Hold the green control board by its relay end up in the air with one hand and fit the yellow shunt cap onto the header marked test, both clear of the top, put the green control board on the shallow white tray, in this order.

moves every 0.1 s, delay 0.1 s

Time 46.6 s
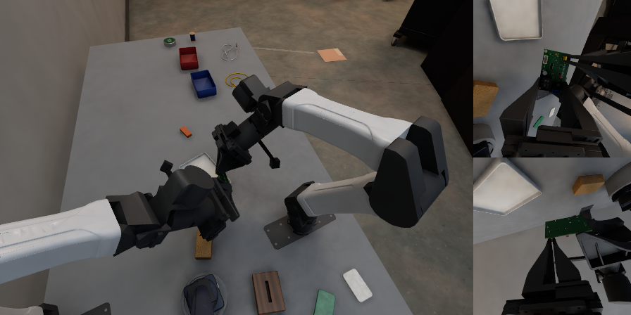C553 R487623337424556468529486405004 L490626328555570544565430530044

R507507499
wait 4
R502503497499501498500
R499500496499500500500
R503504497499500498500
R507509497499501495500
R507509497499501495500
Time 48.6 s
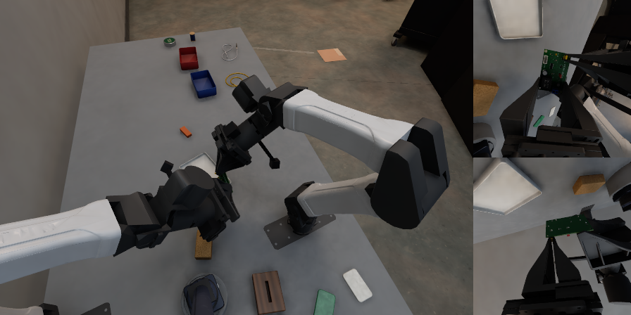C553 R487623337423556469529487405004 L490626328556571544565430530044

R506508499499501495500
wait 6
R500501499500500498500
R495496499500499501500
hold
R499499501
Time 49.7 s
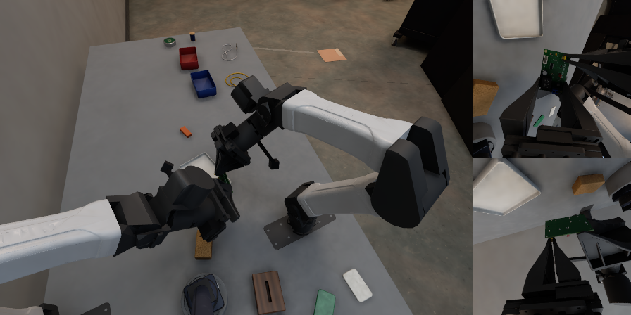C553 R486623336423556468530487406004 L490626328556571544565430530044

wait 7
R502499500499502500500
R504498500498503500500
hold
R502500499499501500500
hold
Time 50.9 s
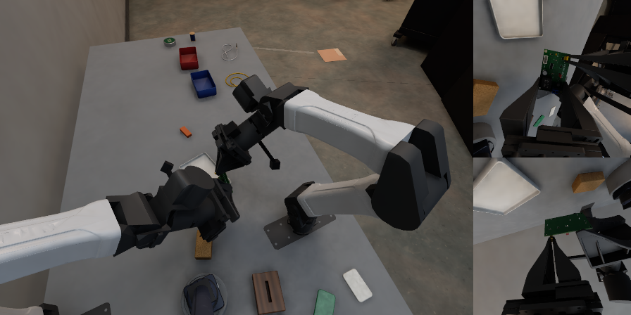C553 R487623337423555469528486405004 L490626328556571544565430530044

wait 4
R500501498
R500502498
R500502499
hold
hold
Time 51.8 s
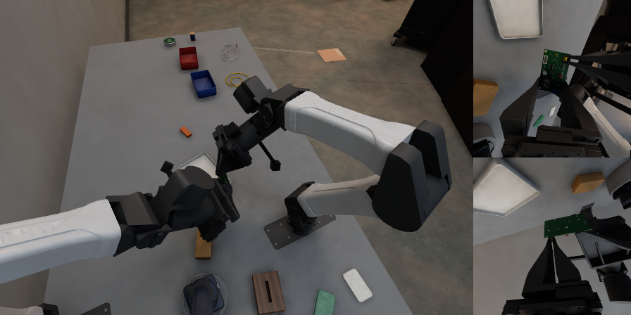C553 R487623336423555469527485405004 L490626328556571544565430530044

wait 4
R502501499
R504502499
R506506499499501498500
R508509498499502495500
R508509498499502495500
R507508498498502495500
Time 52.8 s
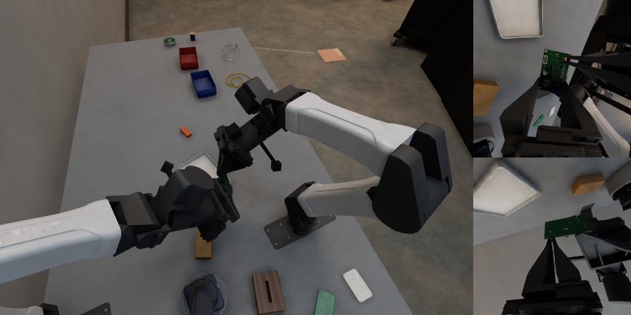C553 R488624336423556470527486405004 L490626328556571544565430530044

R507508498
R507508498
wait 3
R508510498
R510512498
R512514498497502494500
R514516498497502491500
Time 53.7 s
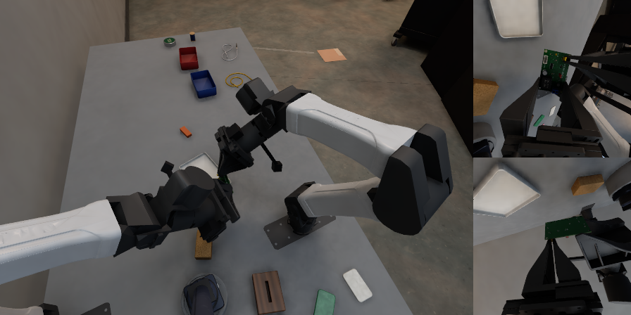C553 R488624336422555470527486405004 L490626328556571543565430530044

R516518498497503489500
R516518497497503489500
R515517497
hold
R514517498498503490500
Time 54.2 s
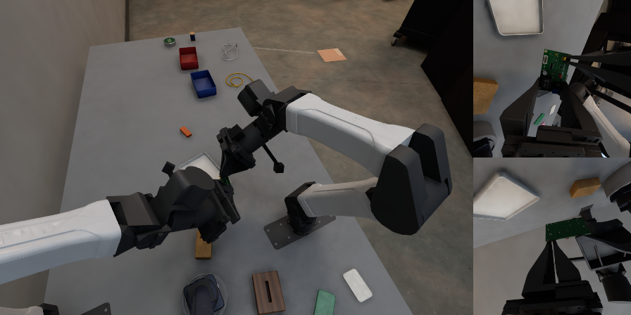C553 R489625336423556469526484405004 L491627327557571542565430530044

R513516499
R508511499499502494500
R503505500499501498500
R499501502501500501500
R496497502501499503500
R496497501501499503500
R497497500
L500494503
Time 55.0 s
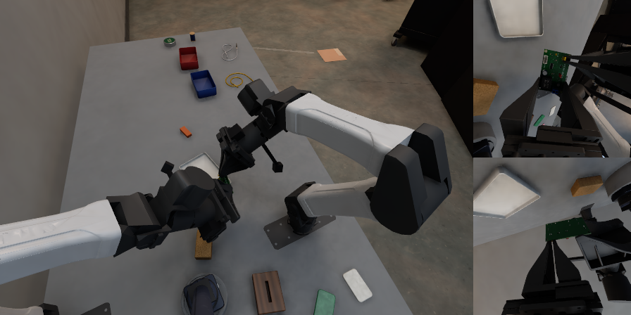C553 R488625336422554469527485405004 L490627328556571544565430530044

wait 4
R499499500500500501500
R501500500500500500510
R501501499500500500508
hold
hold
R500500500
